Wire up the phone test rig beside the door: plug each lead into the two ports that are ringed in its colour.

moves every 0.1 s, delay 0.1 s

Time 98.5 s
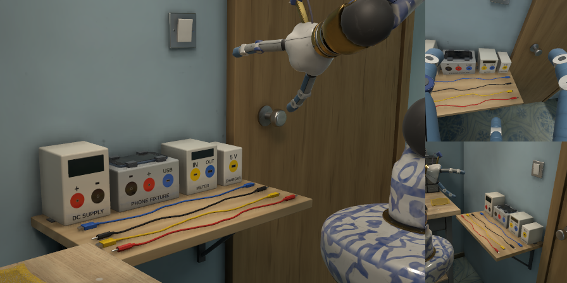C512 R526515508461531587591529530142t500418647i571541647m429541647e615459487

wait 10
R500501500t500506500i495497500m505497500
R500502500t500512500i490494500m510494500
R500502500t500511500i490494500m510494500
Rt500509499i491495499m509495499
Rt500506500i491495500m509495500
Rt500505500i490495500m510495500
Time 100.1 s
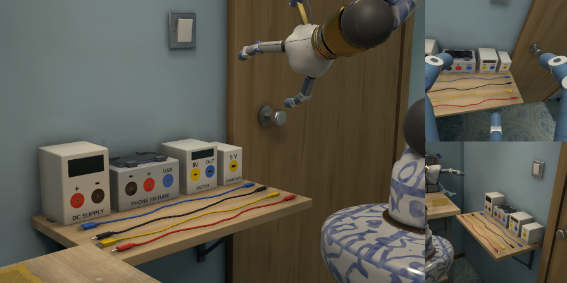C512 R526516508461531587591529530118t500432647i558533647m442533647e614459487

Rt500506500i490494500m510494500
Rt500507500i490494500m510494500
Rt500508500i490494500m510494500
Rt500508500i490494499m510494499
Rt500508500i490494495m510494495
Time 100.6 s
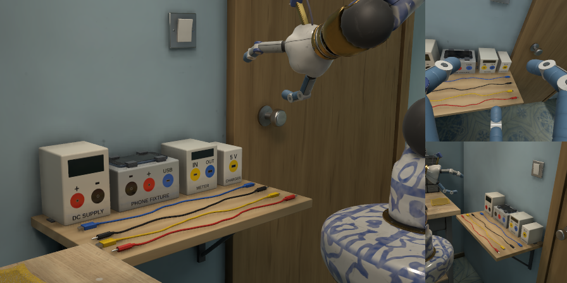C512 R526516508461531587591529530089t500442647i543525647m457525647e614459487

Rt500508500i490494491m510494491 B498501500
Rt500509500i489494487m511494487 B493505500
Rt500510496i490494490m510494490 B485511500
Rt500512492i490494495m510494495 B477517500
Rt500512488i491495498m509495498 B471521500
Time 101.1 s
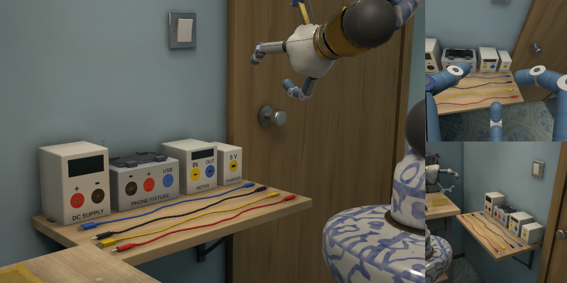C512 R526516503461531587591529530054t500457645i527515633m473515633e615459480

Rt500512490i490494500m510494500 B469522500
Rt500510494i495497500m505497500 B470521500
Rt500508497i495497500m505497500 B474518500
Rt500506499 B480514500
Rt500505500 B488509500
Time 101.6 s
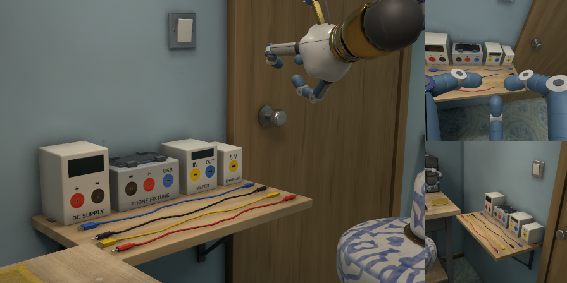C512 R528516484461531587591529530027t500474633i516509633m484509633e617459462

Rt500504500
Rt500502500
Rt500505498i495497497m505497497
Rt500502500i501500500m499500500
Rt500502499i499499499m501499499
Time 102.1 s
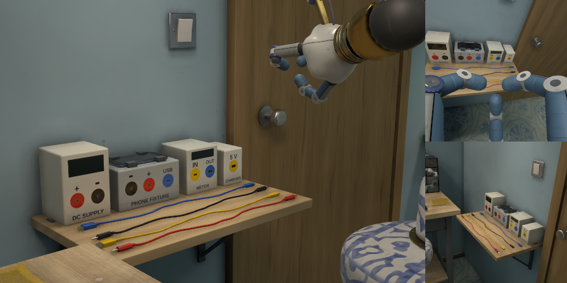C512 R528516482461531587591529530017t500480632i513507632m487507632e617459461

Rt500502501i502502501m498502501
hold
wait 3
R499500500
R497499502499502502500
R494498504499504504500
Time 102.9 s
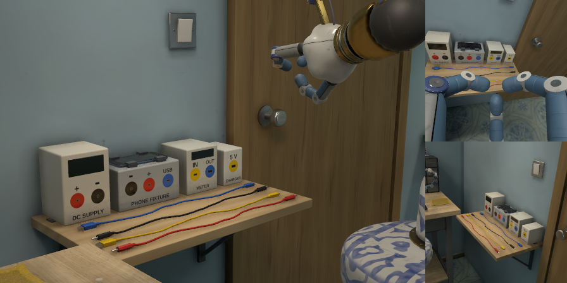C512 R528516482461531587591530530018t500482633i515509632m485509632e616459461

R490498506498507505500e486497489
R486498508497509507500e481496485
R482499511496511509500e475496486
R479500516496512511500e469496489
R477502522495514512500e465497493
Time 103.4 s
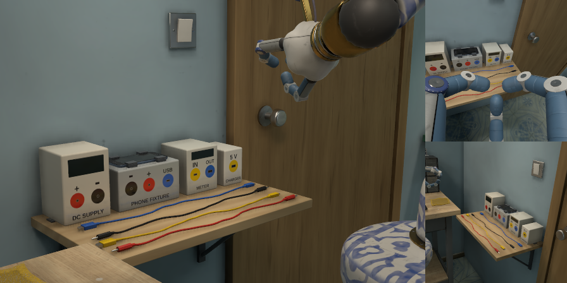C512 R521515487472531591590542513018t500482633i515509632m485509632e605457455

R475505529494516514500e461498498
R475508535493518515500e459500505
R477511542492519517500e459501514
R480513549492520518500e461503522
R484514555492521519500e465505530
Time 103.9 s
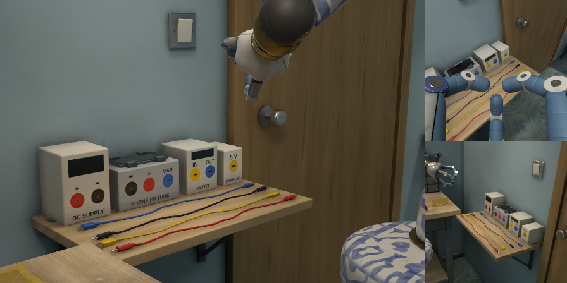C512 R510519505493538592574564479018t500482633i515509632m485509632e583457460

R490515560492522520500e472508537
R497516563493523521500e479509541
R503516564494523521500e486511542
R508515563494523521500e494511543
R514513560495522520500e501511541
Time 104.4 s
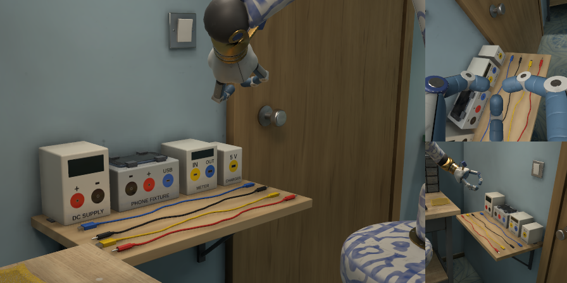C512 R508528538514552584530579446018t500482633i515509632m485509632e573462482

R518511555496520518500e506511537
R519510547497518516500e509511532
R518508539498516514500e509509526
R516505530499512510500e509507520
R512503520500508507500e507505513
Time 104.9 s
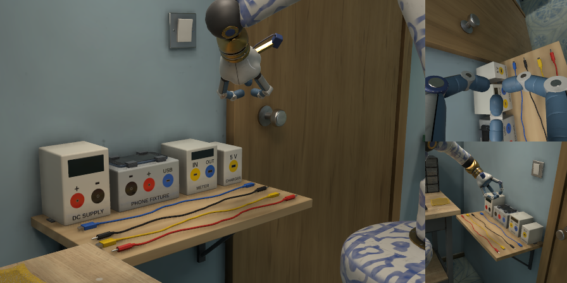C512 R518534563525563573485577438018t500482633i515509632m485509632e577467498

R506502510501504504500
R502501504
R500500500500500500500
hold
hold
R500500500
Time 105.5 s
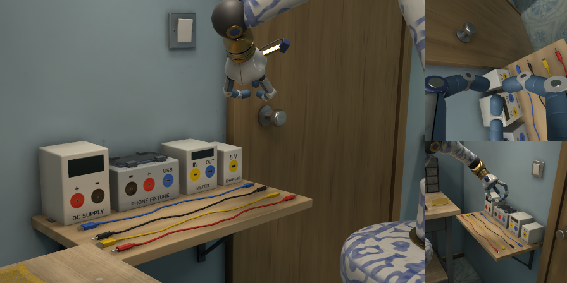C512 R520535567526564572478577439018t500482633i515509632m485509632e578468500

R500504500e500505501
R500511500e500512501
R500518500e500518500
R500523500e499521500
R500526500e499522501
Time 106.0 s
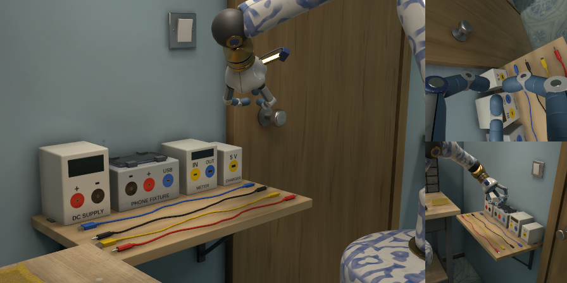C512 R520542567526564572478577439018t500482633i515509632m485509632e578475500

R500524500e499522501
R500521500e500521500
R500520500e500521500
R501520500e500521500
R501520500e500521500
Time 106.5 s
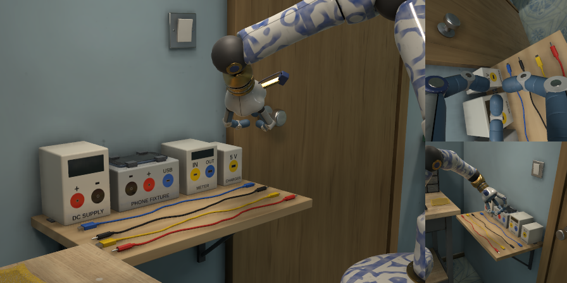C512 R520554567526564572478577439018t500482633i515509632m485509632e578486500

R500521500e500521500
R500520500e499521500
R500520500e500521500
R500520500e500521500
R500519500e500521500
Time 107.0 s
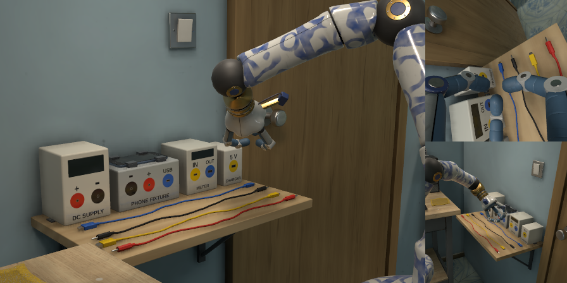C512 R520565567526564572478577439018t500482633i515509632m485509632e578497500

R500515500e501520498
R500508500e501513498
hold
hold
hold
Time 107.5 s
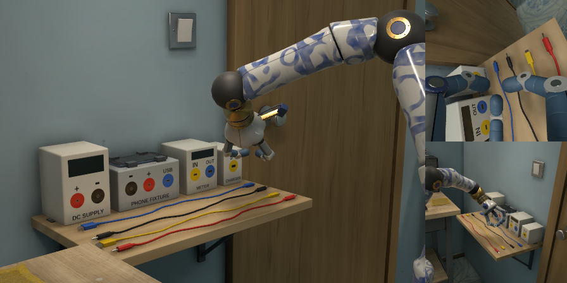C512 R520569567526564572478577439018t500482633i515509632m485509632e578503500

hold
hold
R501502503499502500500
R501505507498504501500
R502509512496508502500
R503513516494511503500
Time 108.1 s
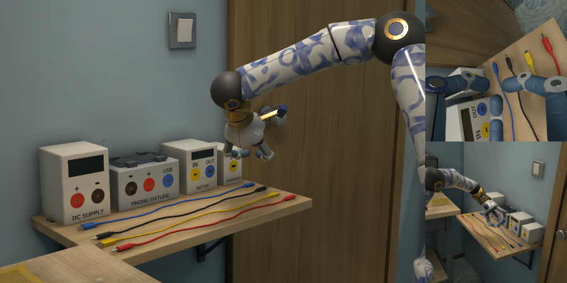C512 R521571569528566570475575439018t500482633i515509632m485509632e577505503

R503517520493513504500
R503521520492515504500
R502524517492515505500
R502526513493515505500
R501525508494512504500
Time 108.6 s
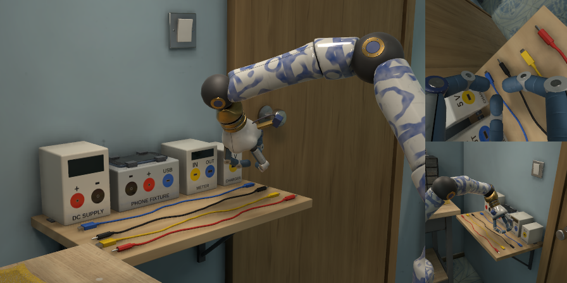C512 R523582578538577551454564438018t500482633i515509632m485509632e571516515

R500522504496510504500
R500515501497506503500
R501509500498503502500
R500505500
R500502500500501500500
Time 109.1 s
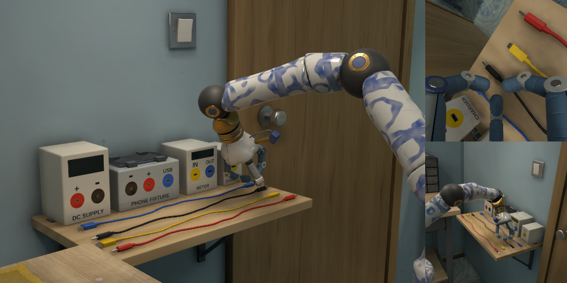C512 R523591579540582541443557441018t500482633i515509632m485509632e569521519

R500500500
hold
hold
R502501501
R503503503
R504504503500501500500e503503504
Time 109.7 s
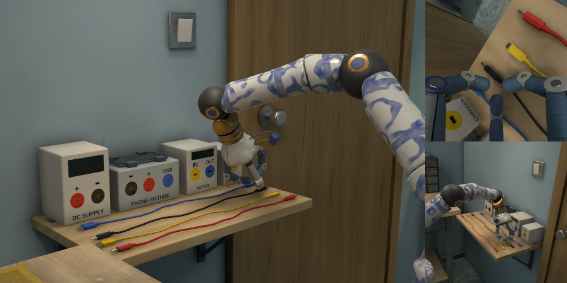C512 R523591579541582540442557442018t500482633i515509632m485509632e569521519

R503504503e503503504
R503504502500501500500e502503503
R502504502501501500500
R502505502501501500500
R502505502500501500500
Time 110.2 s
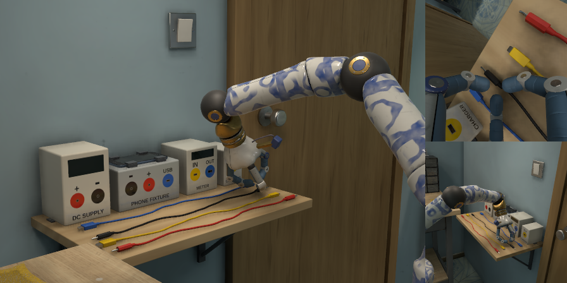C512 R525593581541582540441558443018t500482633i515509632m485509632e570522520

R501505503
R500504503
R499505503
R499505503
R499505503
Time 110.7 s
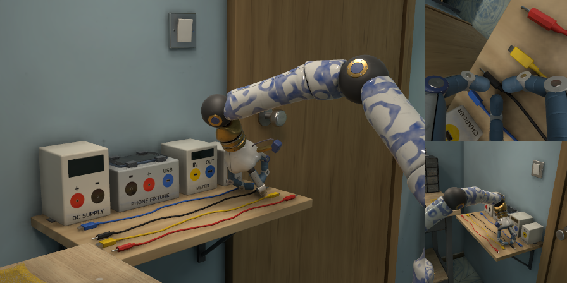C512 R525596582542582540441558443018t500482633i515509632m485509632e569524522

hold
R500500500
Rm499500501
Ri501500501
Rm498500501
hold
Rm499501501
Rt500501500i499500500
Rt500505500i495497500m504498500
R500502500t500505500m505498500
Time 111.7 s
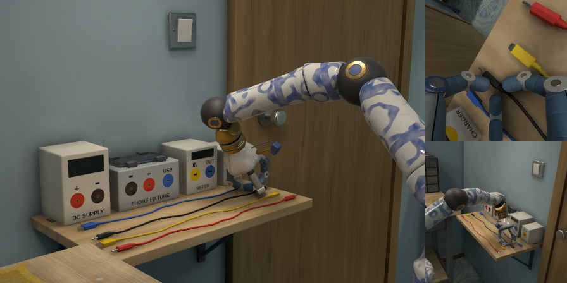C512 R525597583542582540441557443017t500484633i514508633m485508633e569525522

Rt500505500i495497500
R501503500t500505500i495497500m505498500
R501503500t500505500i495498500m505498500
R501504500t500499500i499500500m505498500
R500505500t500500499i498499499m501500500
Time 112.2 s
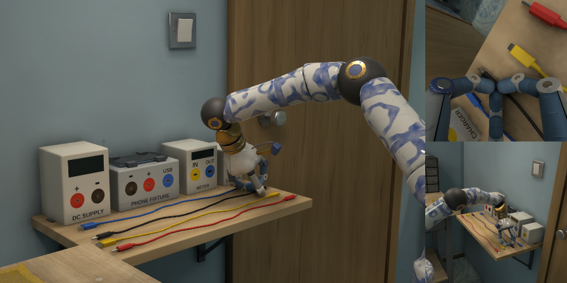C512 R525597583542582540441558444005t500489633i509505634m491505634e569524522

Rt500503498i495498497m503499497
Rt500505498i494498496m505499496
hold
R500503501
R500501501t500501501
R501500501
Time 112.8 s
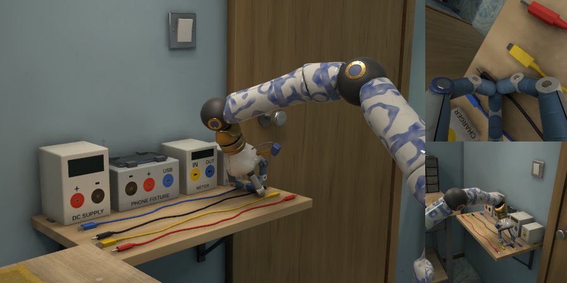C512 R525597583542582540441557444003t500491630i509504633m491504633e569525522

R501498501
R500497500
R500496500i495498497m504499497
R500494500
R500492500t500501500
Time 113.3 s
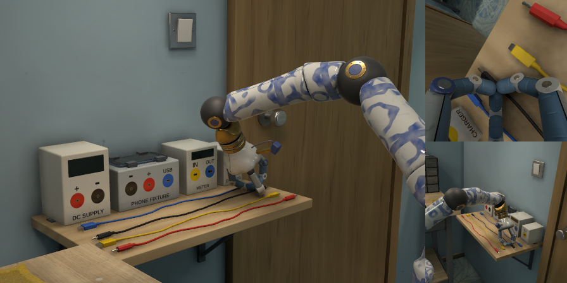C512 R525596583542582540441557443003t500491631i509504633m491505633e569524521

R500490500
R500489500
R500491500
hold
hold
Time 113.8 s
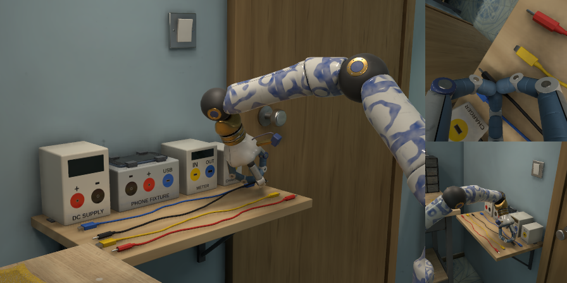C512 R525591583542582540441557443002t500492631i509504633m491504633e569523520

R501499500
R501495501t500502499i493497495m507497496
R502489502501499499500t500503498i491497494m508496495
R503481502502496498500
R504476502504494497500i491497494
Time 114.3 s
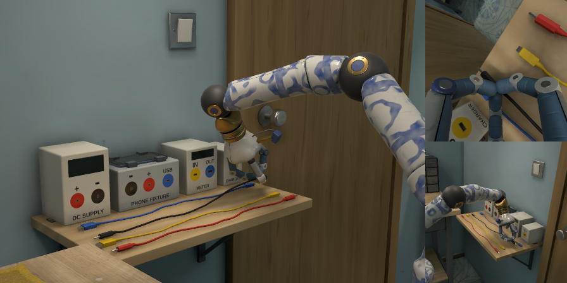C512 R525588583542581541442559443001t500493631i508503633m491504633e570521519

R503472502506491496500t500503499
R502471500507488494500
R498472496508486494500e509483485
R494476492508485494500m508497494
R488481488508484495500
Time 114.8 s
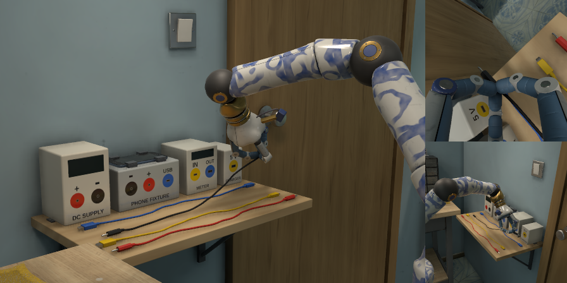C512 R526574583538572558460570441001t500493631i508503633m491504633e574512511

R483486483506483496500
R479491480504482498500
R476495478502481499500t500503498i490496493m509496494
R475498476501481500500t500504498m510495493
R474500475500481500500t500503498m509496494e507491489
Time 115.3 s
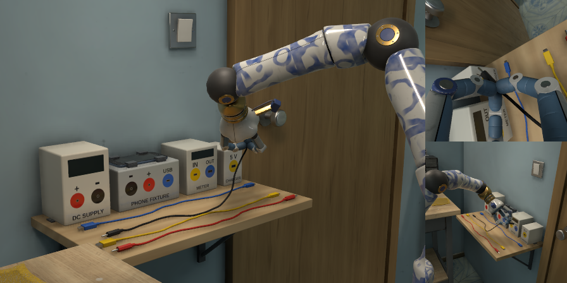C512 R515568574520564574483577438001t500493631i508503633m491504633e577504501

R474501476500481500500t500504498m510496493e507493491
R474501477500481500500t500505497i488495491m511495492e506494491
R474501476499481500500t500504498i489495493m510495493
R475501476499481501500t500505497i488495491m511495492
R475502477499481501500
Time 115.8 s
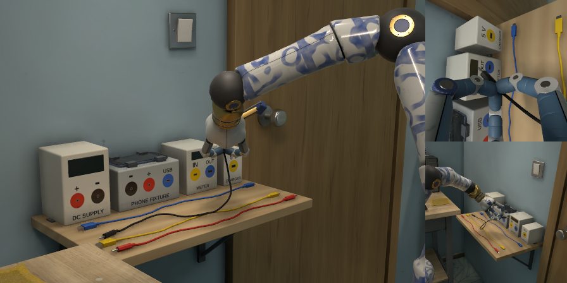C512 R500568561494564576506577436001t500493631i508503634m491504633e580501497

R475501477498481500500m512495491
R475501477497482499500
R475501478496482498500e503502505
R475501479494482498500t500504497i489495492m510495492e503504511
R475502480493483497500t500504498i490496493m509496493e501507514
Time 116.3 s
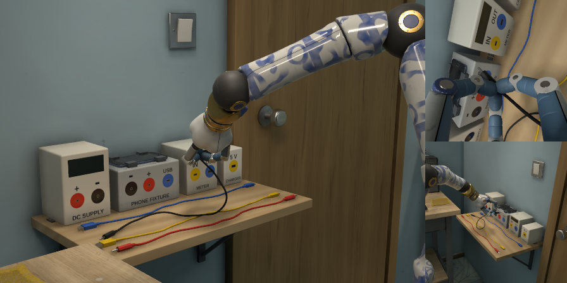C512 R485569549470568567528573438001t500493631i508503634m491504633e581501497

R475504479494484497500i489495492m510495492
R473508479494486497500i490496493m509496493
R472514480495489497500t500503498m509496494
R472521482497492498500
R475524487
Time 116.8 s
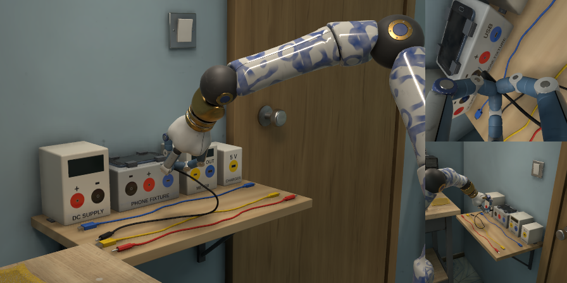C512 R471574538460576551548565441001t500493631i508503634m491504633e574507505

R478524494499498500500t500504498m509496493
R483520500t500504497i489495492m510495492
R488514503t500503498i490496493m509496494
R493507504
R496504504
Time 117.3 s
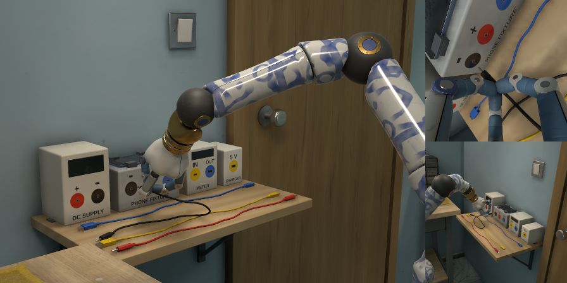C512 R461584536459577549550564441001t500493631i508503634m491504633e565513509

hold
hold
hold
R499500501501500501500
R497501502
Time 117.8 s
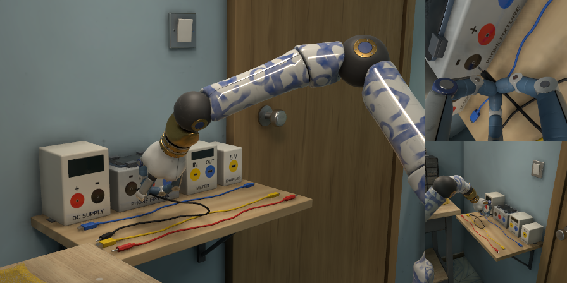C512 R460585537458576549549565442001t500493631i508503634m491504633e565514509

R496502503501500501500e497504504
R495502505501500501500
R495501505501500501500
R496500504
R497500505
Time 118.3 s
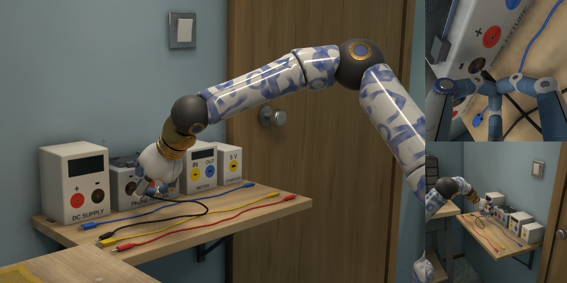C512 R458586539458575551548566443001t500493631i508503634m491504633e563516510

R497501505
R496501505
R495500505t500504498m510495493
R495500506i488494492m511495492
R495500506t500505497i487494491m512494491
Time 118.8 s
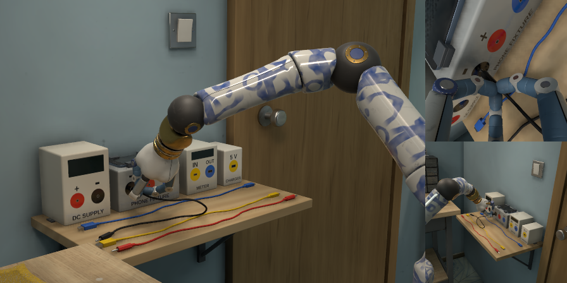C512 R456586541458575550548566442001t500494631i508504634m492505634e562517511

R495501507
R494501508
R494501508
R495502506t500504497
hold
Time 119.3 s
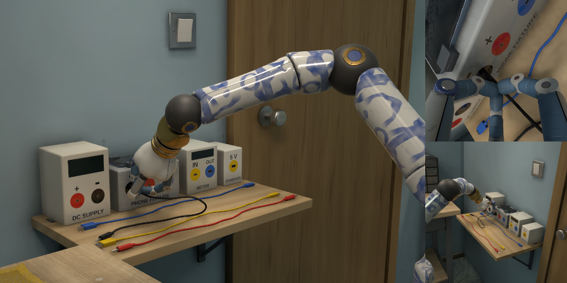C512 R456586543458575550548566442001t500495630i508505634m491505634e561518511

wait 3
R496501505
R497501504t500501499i491494493m509494493
R498501503t500497501i496497497m504497497
R499501502t500491502i504502499m496501499
R500500501t500494502i501500499m499500499
R502498499t500488503i506503499m494503499
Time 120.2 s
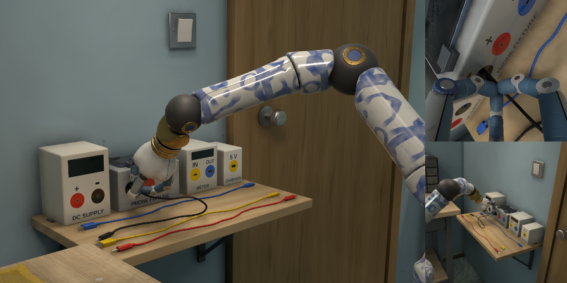C512 R455586543457575551548566443005t500491631i509506633m490506633e561518511

R504493495t500496501i503501500m497502500
R507484492t500495500i505503500m495503500
R509478490
R509478491e511490494
R506483493e508493496
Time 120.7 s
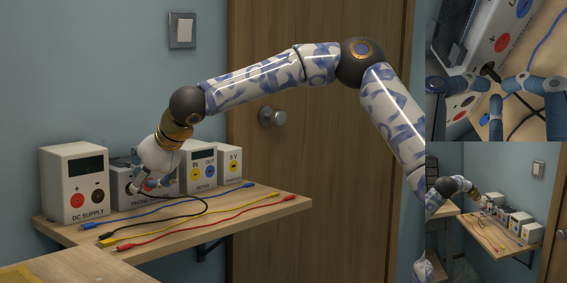C512 R459579539457575551548566443019t500482632i515509632m485509632e565513508

R503490496e504496498
hold
hold
hold
R506499500501503501500
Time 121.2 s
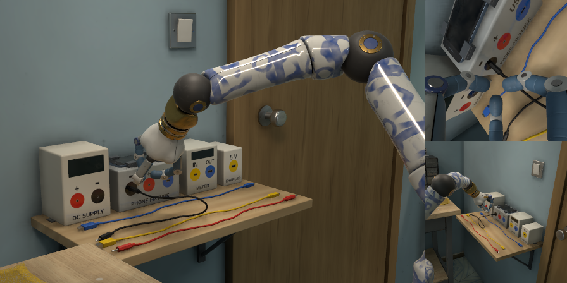C512 R460575538457575551548566443020t500482632i516509632m484509632e566512508

R513499500503507502500
R523498500506512504500
R532498502507517504500
R541498506508522504500
R546498509509526504500
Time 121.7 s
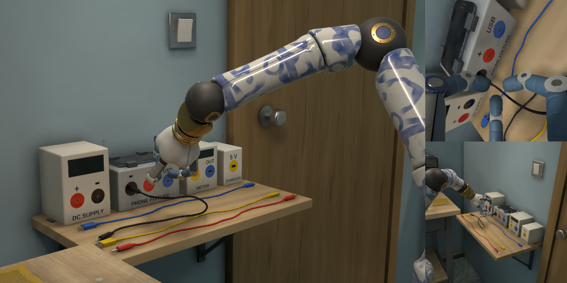C512 R474574539467567567529575440020t500482632i516509632m484509632e571504498

R548499513507527503500e503493486
R549500516505528501500e502497494
R549501518502528499500e500499498
R548500518501528499500e499500501
R548500519500528499500e500502504
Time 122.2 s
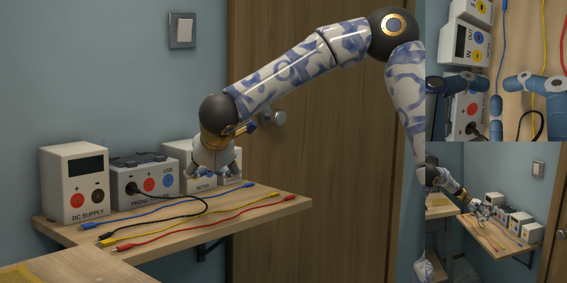C512 R500574547502560580497580440020t500482632i516509632m484509632e572501494

R548501520499529499500
R548502520497529500500
R548504519495528502500
R545508518491527504500
R540513517488526506500
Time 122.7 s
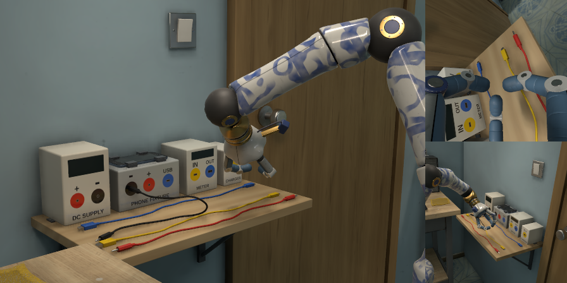C512 R526576557537567565465575443020t500482632i516509632m484509632e575502497

R531519515488523508500e511508520
R523524511489518509500
R514526506491513507500
R507523503494508505500
R502517501497504502500
